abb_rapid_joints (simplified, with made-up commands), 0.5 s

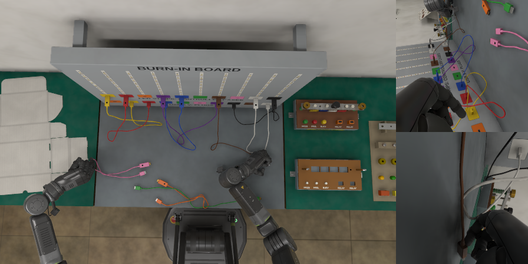R joints 16 8 -41 83 -45 -102 30, 405 -247 9, -25 -77 -58, 95 -31 1, 17, tips 17 24 107, 17 70 107, 6 44 74, -10 40 66, -21 40 59. L joints -15 51 27 90 108 -67 -135, 411 482 163, 81 0 -59, 0 100 -1, 17, tips 15 -24 124, 15 -69 125, 6 -43 74, -10 -40 66, -21 -39 60. Torso joints 383. Base. Camera 383 61 1275, 13 -1 -99, 1 -100 1
T_ROB_R: MoveAbsJ [15.6,8.4,-40.6,83.3,-45.3,-102.2,30.3], v10, fine, tool0;
T_ROB_R: g_MoveTo 17.5;
T_ROB_R: Set_thumb [16.6,24.2,106.8];
T_ROB_R: Set_index [17.1,69.5,107.3];
T_ROB_R: Set_middle [6.2,43.8,74.2];
T_ROB_R: Set_ring [-9.9,39.8,66.3];
T_ROB_R: Set_little [-21.2,39.5,59.1];
T_ROB_L: MoveAbsJ [-14.6,51.1,26.8,90.1,108.3,-66.8,-134.7], v10, fine, tool0;
T_ROB_L: g_MoveTo 16.8;
T_ROB_L: Set_thumb [15.4,-24.5,124.5];
T_ROB_L: Set_index [15.1,-69.2,125.1];
T_ROB_L: Set_middle [6.1,-43.4,73.9];
T_ROB_L: Set_ring [-9.7,-39.9,66.0];
T_ROB_L: Set_little [-21.1,-38.9,59.7];
Set_torso [382.8];
Set_base [0.0,0.0,0.0];

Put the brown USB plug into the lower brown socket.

T_ROB_R: MoveAbsJ [17.2,8.3,-39.9,84.1,-44.8,-102.9,28.0], v40, fine, tool0;
T_ROB_R: g_MoveTo 16.3;
T_ROB_R: Set_thumb [16.6,25.2,106.8];
T_ROB_R: Set_index [17.1,68.5,108.3];
T_ROB_R: Set_middle [6.2,43.5,74.9];
T_ROB_R: Set_ring [-9.9,39.7,66.3];
T_ROB_R: Set_little [-21.5,39.5,58.4];
T_ROB_L: g_MoveTo 16.5;
T_ROB_L: Set_thumb [15.7,-24.2,124.2];
T_ROB_L: Set_index [15.3,-69.3,125.4];
T_ROB_L: Set_middle [6.1,-42.9,73.5];
T_ROB_L: Set_ring [-9.7,-40.0,66.1];
T_ROB_L: Set_little [-20.9,-38.8,59.7];
